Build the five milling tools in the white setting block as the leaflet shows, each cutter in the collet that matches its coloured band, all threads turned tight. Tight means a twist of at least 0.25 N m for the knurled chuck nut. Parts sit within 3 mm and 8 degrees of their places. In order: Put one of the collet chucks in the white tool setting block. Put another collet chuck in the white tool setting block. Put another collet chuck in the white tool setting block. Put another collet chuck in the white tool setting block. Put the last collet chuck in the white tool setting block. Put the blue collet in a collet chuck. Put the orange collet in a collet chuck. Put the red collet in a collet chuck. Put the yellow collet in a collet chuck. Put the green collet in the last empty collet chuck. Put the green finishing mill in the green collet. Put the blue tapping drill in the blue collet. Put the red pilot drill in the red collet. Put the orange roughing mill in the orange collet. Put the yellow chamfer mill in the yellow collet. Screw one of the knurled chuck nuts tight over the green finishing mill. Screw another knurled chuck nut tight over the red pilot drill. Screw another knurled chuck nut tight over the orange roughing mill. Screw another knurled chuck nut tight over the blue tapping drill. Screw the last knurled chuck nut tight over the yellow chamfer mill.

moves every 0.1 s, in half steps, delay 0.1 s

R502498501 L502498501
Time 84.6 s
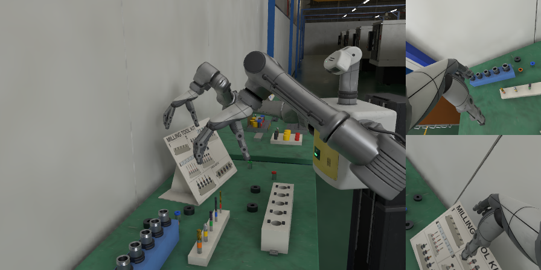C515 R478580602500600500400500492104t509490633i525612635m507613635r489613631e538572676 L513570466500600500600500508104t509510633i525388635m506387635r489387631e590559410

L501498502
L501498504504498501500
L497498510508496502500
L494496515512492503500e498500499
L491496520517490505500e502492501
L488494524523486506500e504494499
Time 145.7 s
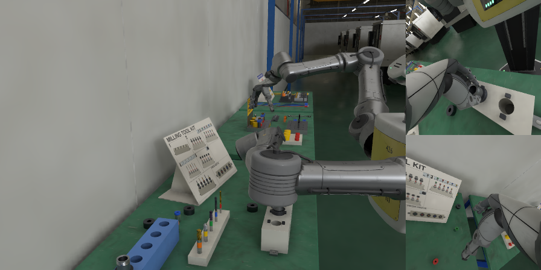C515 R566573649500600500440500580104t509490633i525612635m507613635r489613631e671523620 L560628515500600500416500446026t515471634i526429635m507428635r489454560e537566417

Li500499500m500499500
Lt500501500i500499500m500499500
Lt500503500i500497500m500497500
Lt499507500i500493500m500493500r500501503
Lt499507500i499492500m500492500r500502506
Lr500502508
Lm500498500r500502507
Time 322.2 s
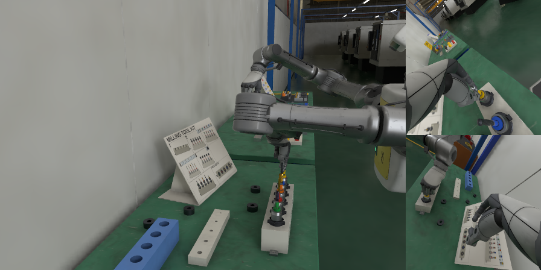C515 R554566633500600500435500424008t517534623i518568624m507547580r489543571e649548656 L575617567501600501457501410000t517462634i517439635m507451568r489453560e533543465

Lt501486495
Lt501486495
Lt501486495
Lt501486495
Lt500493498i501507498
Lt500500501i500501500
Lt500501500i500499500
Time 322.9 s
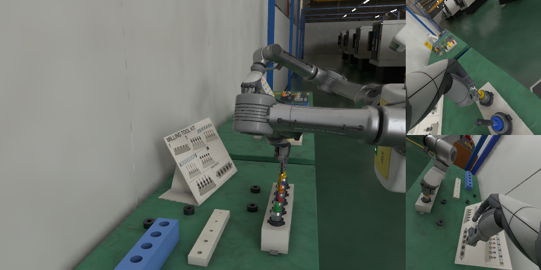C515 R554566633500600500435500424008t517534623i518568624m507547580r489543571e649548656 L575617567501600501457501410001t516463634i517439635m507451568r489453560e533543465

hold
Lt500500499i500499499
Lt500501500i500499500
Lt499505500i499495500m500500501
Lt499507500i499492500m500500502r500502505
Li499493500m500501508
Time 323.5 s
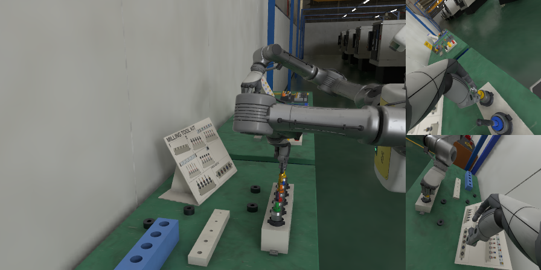C515 R554566633500600500435500424008t517534623i518568624m507547580r489543571e649548656 L575617567501600501457501410009t516468634i517434635m507452569r489453561e533543465

Lt500502500m499501505r500501506
Lm499501508r500501506
Lm499500506r500501505
L501486498r500502504
L501464498r500501502
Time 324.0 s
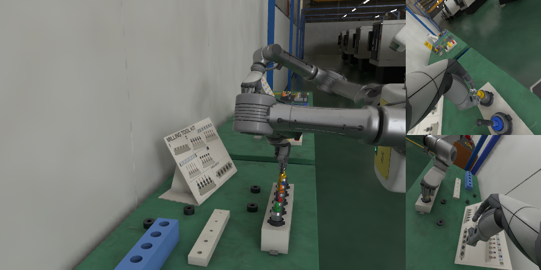C515 R554567633500600500435500424008t517534623i518568624m507547580r489543571e649548656 L575616567501600501457501410013t515470634i516429635m506453579r489456570e533543465

L503446497m500500501
L505436497
L502438499
L501450498
L501468496
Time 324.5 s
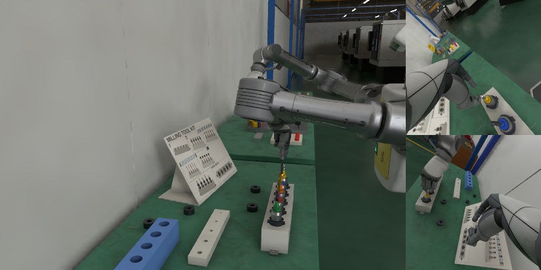C515 R554566633500600500435500424008t517534623i518568624m507547580r489543571e649548656 L575602567501600501457501410013t515470634i516429635m507453580r489457571e535532463

L501484496
hold
hold
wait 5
Lt500501501i500498501m500500501
Lt498509502i500488502m500500510
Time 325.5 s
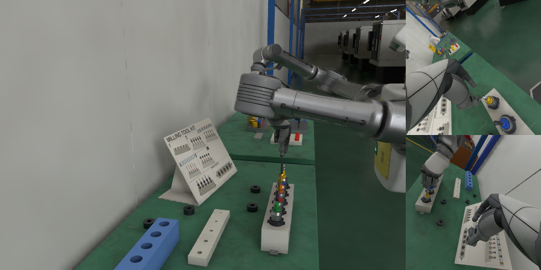C515 R554566633500600500435500424008t517534623i518568624m507547580r489543571e649548656 L575600567501600501457501410013t515470634i516428635m507453580r489457571e535531463

Lt496523502i501475502m498485537
Lt495532500i504470500m498461551
Lt495529498i507474498m499439542
Lt497520497i507484498m502453519
Li506490498m502469503
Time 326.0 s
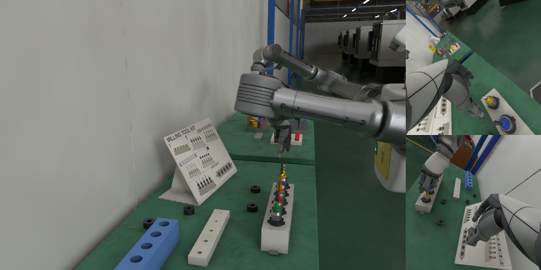C515 R554566633500600500435500424008t517534623i518568624m507547580r489543571e649548656 L575600567501600501457501410094t509506634i523392636m505400636r489457571e535531463

Li503496499
hold
L493502494500496500500t501497500i500503500m500502500
L478506488500490500500t500494502i500499500
L453512482500482500500t500490502i500501500m500506501r500500498
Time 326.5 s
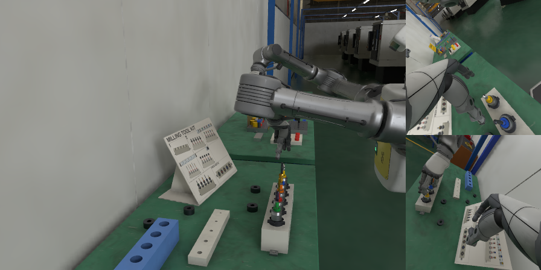C515 R554566633500600500435500424008t517534623i518568624m507547580r489543571e649548656 L573601567501600501460501408099t509507634i525393637m506390635r489457571e535532461

L428520475500474500500t500497500i500497499m500502500r500500501e494512461
L411528469500468500500t500498499i500500499m500505500r500500501e493518455
L401530466500466500500t500500499e494524453
L397530465500464500500t501497499i501501498m500505500
L397530465499462502500t501496500i501503498m500504500
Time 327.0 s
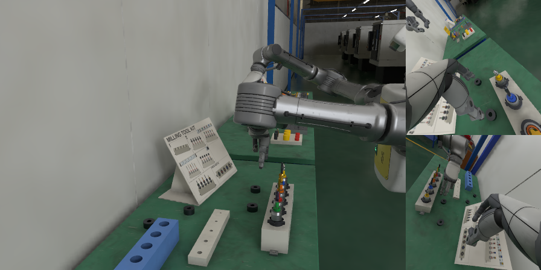C515 R554567633500600500435500424008t517534623i518568624m507547580r489543571e649548656 L549608560502600501488501401089t510501634i525396637m506397635r489457572e533537449

L399530466499462502500t501495500m500505500
L397530465499462502500t501496500i500501499m501505500
L396532465499462502500t501495500i500503500m501505500
L397532467499462502500t501496500i500505500m500504500e499526479
L397530467499462502500t501494500i500505500m500505500
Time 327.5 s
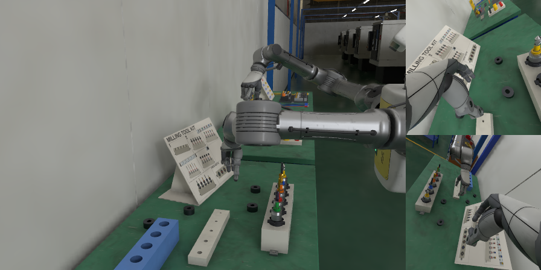C515 R554566633500600500435500424008t517534623i518568624m507547580r489543571e649548656 L521617551502600501522500403075t511494634i526402635m507404635r489457572e532545440

L397528467499462502500i500505500m500504500
L397530465499464502500t501495500i500505500m500505500
L397530465499464502500t501496500i500505500m500504500
L397530467499462502500t501495500i500505500m500505500
L396530469499462502500i500505500m500504500e499528518
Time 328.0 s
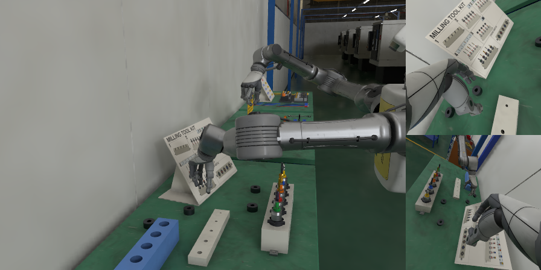C515 R554566633500600500435500424008t517534623i518568624m507547580r489543571e649548656 L493625543502600500554499416061t512487634i526409635m507411635r489457572e532553438

L396530469499462502500t500497500i500502500m500502500r500500499e500528523
L397530467501462504500t500492500i500504500m500504500r500500497e499532529
L399534468499462504500t500500501i500501500m500501500r500500499
L398534470499462502500t500501500i500501500r500500501
L406540472499464502500
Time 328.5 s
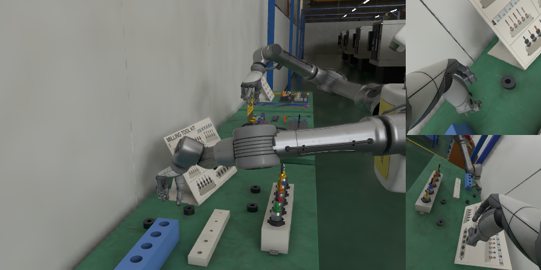C515 R554566633500600500435500424008t517534623i518568624m507547580r489543571e649548656 L465635534502600500579499439053t513483634i526413635m507414635r489457570e532560446

L416542474499466504500m500499500
L437542480499472504500t500501500
L466536489499482504500
L487526495501490502500
hold
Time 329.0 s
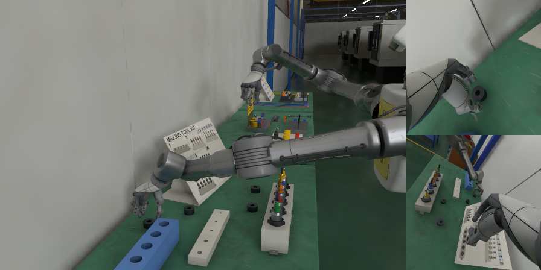C515 R554567633500600500435500424008t517534623i518568624m507547580r489543571e649548656 L451645530501600500590499457056t513485634i526413635m507413635r489457571e534570457

hold
L504496501499500502500
hold
L502498499
hold
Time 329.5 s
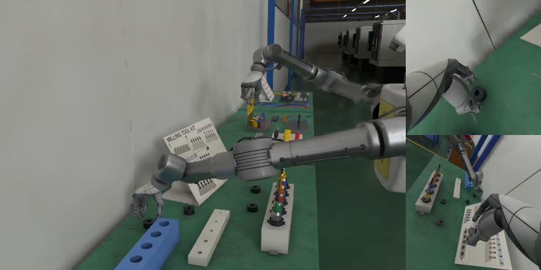C515 R554567633500600500435500424008t517534623i518568624m507547580r489543571e649548656 L451645530500600500591500458056t513485634i526413635m507413635r489457571e534570457

L503504497
L503516497
L501524496
L501524496
L503516497
L503506497
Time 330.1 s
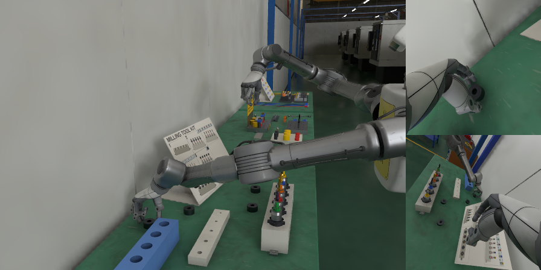C515 R554567633500600500435500424008t517534623i518568624m507547580r489543571e649548656 L450650530500600500591500458056t513485634i526413635m507413635r489457571e535574459

hold
hold
Lt501496500i500504500m500503500
Lt501493500i500507500m500507500
Lt502490500i500510500m500510500
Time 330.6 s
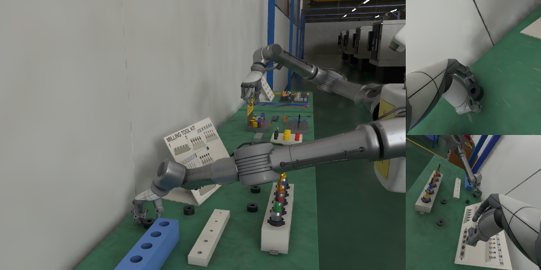C515 R554566633500600500435500424008t517534623i518568624m507547580r489543571e649548656 L450651530500600500591500458050t513482634i526417635m507416635r489457571e535574459

Lt502489500i500511500m500511500
Lt500496500i500502500m500502500r500500499
Lt500491498i499503499m500503498r500500497
Lt501483496i499506498m500506497
Lt501482495i499508498m499509497r500500497
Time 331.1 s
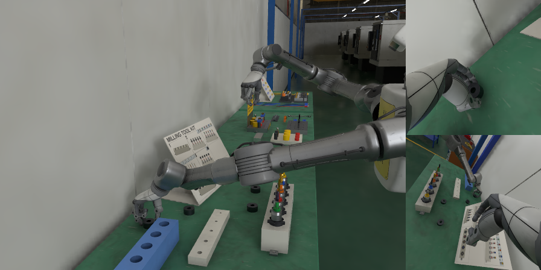C515 R554566633500600500435500424008t517534623i518568624m507547580r489543571e649548656 L450651530500600500591500458035t515474634i525424635m507422635r489456569e535574459

L503490497500502500500t501481495i499511498m499512497r500500497e499490510
L503476497t501481496r500500497
L514458493500510500500t501482496r500500497
L535446486500524500500t501481495r500499497
L554440481500534500500t501480495m500510497r500499497
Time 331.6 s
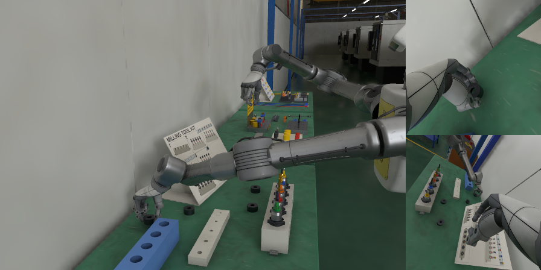C515 R554567633500600500435500424008t517534623i518568624m507547580r489543571e649548656 L453644529500600499587500450034t514475634i526425635m506424635r489456565e533568453

L568442476500536500500t501480495r500499497
L575450474501538498500t501480495r500499497
L577456474501538498500t501480495e503454435
L579460475501538498500t501480495r500499499e505454441
L581462475501538498500t501480495r500499499e509456442
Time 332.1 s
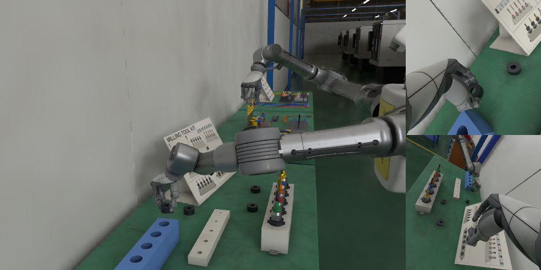C515 R554566633500600500435500424008t517534623i518568624m507547580r489543571e649548656 L471632524499600499565500424034t514475634i526425635m506424635r489455561e533556431

L581464474501538496500t500480495
L581464474501540496500t500480495
L583464474501540498500t500480495
L583464474499538498500t500480495
L581464474499538498500t500480495
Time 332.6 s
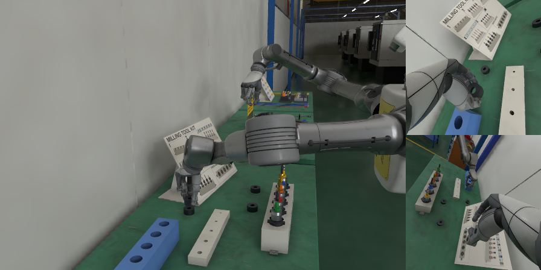C515 R554566633500600500435500424008t517534623i518568624m507547580r489543571e649548656 L492623517499600500535500406034t514475634i526425635m506424635r489454560e537546417

L581464475501538498500t500480495e514468469
L581466474501538498500t500480495e516468469
L581464474499538498500t500480495
L581464474499540498500t500480495
L581464475501540498500t500480495
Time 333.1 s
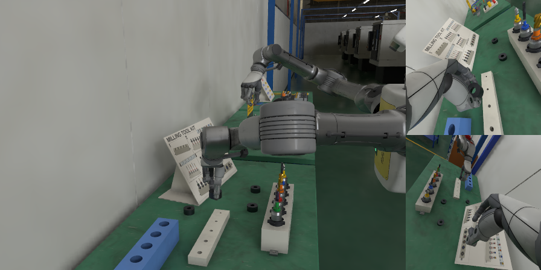C515 R554566633500600500435500424008t517534623i518568624m507547580r489543571e649548656 L513614511499600500502500400034t514475634i526425635m506424635r489454560e542538407

L581464475501538498500t500480495
L581464475499538498500t500480495e513486481
L581466475499538498500t499480495e513484483
L583466476499538498500t499480495e512486485
L583466474501538498500t499480495e512488485
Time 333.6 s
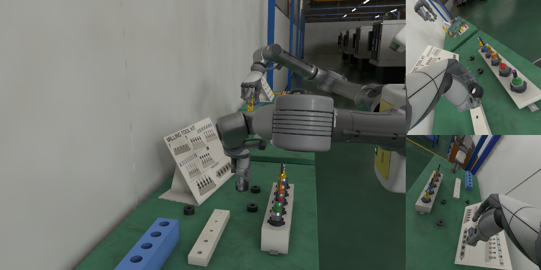C515 R554566633500600500435500424008t517534623i518568624m507547580r489543571e649548656 L534605505499600500468500405034t514475634i526425635m506424635r489454560e547534400

L583468474501540498500t499480495
L579476473499538498500t499480495
L579484475499536498500t499480495
L563498481501530498500t499480495
L540518488501520498500t499480495
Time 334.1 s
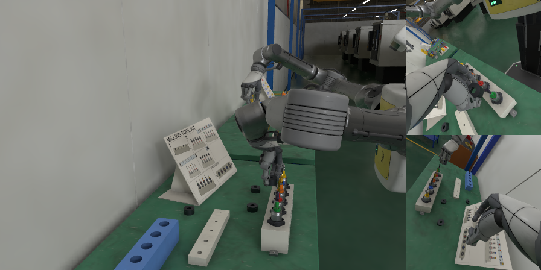C515 R554566633500600500435500424008t517534623i518568624m507547580r489543571e649548656 L553600499499600500440500420034t514475634i526425635m506424635r489454560e550532396

L520530493498512499500t499480495
L507534496t499480495m500510497e491512510
L503524497t499480495
L502510499501500498500t499480495
Lt499480495
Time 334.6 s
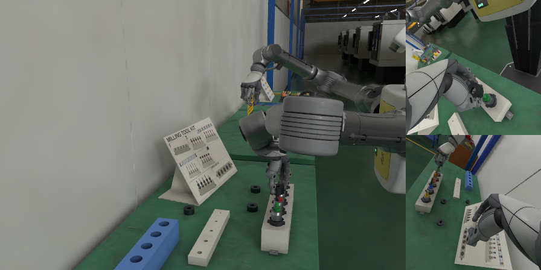C515 R554566633500600500435500424008t517534623i518568624m507547580r489543571e649548656 L556607498500600500435500424034t514475634i526425635m507424635r489454560e548535397

Lt499480495
Lt498480495
Lt498480495
Lt498480495i499509498
L501506496t498480495
L502520492t498480495
L502532492t498480495
